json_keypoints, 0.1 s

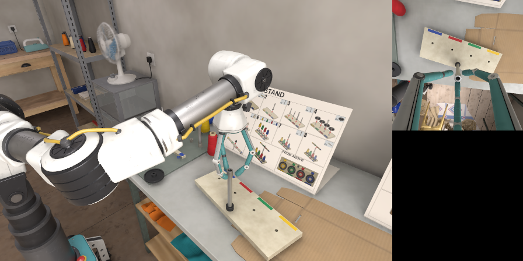R 489 -593 171, 0 -1 -100, -38 -93 1, 27, tips 0 -20 199, 17 10 200, -17 9 200. Base. Camera 73 -961 630, 55 67 -50, 75 -66 -6
{"arm": {"points": [489.1, -591.7, 291.4, 497.9, -571.2, 171.2, 480.1, -614.5, 171.6], "thumb": [0.0, -19.8, 199.5], "index": [17.1, 10.3, 199.8], "middle": [-17.2, 9.5, 199.6]}, "base": [0.0, 0.0, 0.000]}

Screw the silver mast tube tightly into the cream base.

{"arm": {"points": [489.6, -592.6, 290.8, 484.4, -570.8, 170.6, 493.6, -616.2, 170.9], "thumb": [0.0, -19.4, 199.4], "index": [17.0, 10.3, 199.9], "middle": [-16.7, 9.0, 199.5]}, "base": [0.0, 0.2, 0.000]}
